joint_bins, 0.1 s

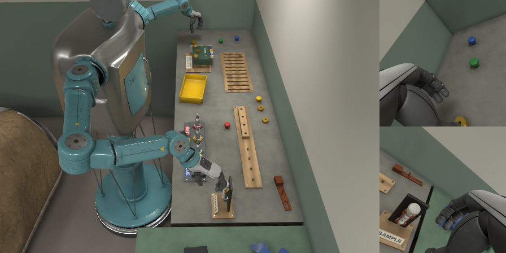R joints 95 72 -102 109 58 -52 50, 508 -360 202, 0 0 -100, 100 0 0, 42, tips 15 18 124, 24 75 126, 7 76 125. L joints -34 49 60 77 46 -59 20, 184 790 118, 0 0 -100, -44 -90 0, 45, tips 15 -17 124, 24 -77 125, 6 -77 125. Torso joints 360. Base. Camera 619 -1015 1139, -18 68 -71, 97 25 -1

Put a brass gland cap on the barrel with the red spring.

128 128 128 128 128 128 128 112 128 128 128 128 128 128 128 128 128 136 129 120 112 128 139 123 118 128 128 128 128 128 128 128 128 128 128 128 128 128
